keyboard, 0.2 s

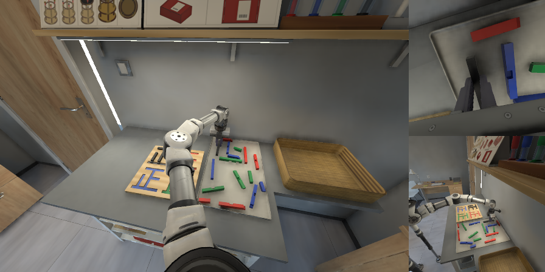R 91 570 645, 0 100 0, 97 0 -22, 13. Base. Head 3 38. Camera 600, 0 62 79, 100 0 0

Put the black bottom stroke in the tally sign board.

> a5 r17 s2 q1 x13
